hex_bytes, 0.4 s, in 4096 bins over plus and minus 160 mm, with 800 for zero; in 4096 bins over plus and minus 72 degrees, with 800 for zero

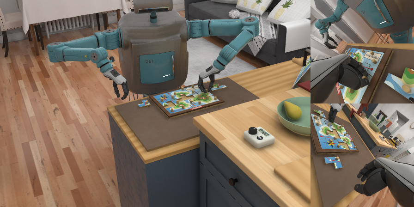R -218 866 1699, 0 100 0, 78 0 -62, 18, tips 15 30 124, 24 63 125, 6 63 125. L 211 922 1825, 0 100 -3, 100 0 1, 5, tips 15 -36 124, 24 -56 125, 6 -56 126. Base. Camera 968, -3 48 88, 100 6 0

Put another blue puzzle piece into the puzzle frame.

800800800800800800CE58008008008008008008008008008057FC824800800800E627FE84F80D8097C980B8017C480B800800800
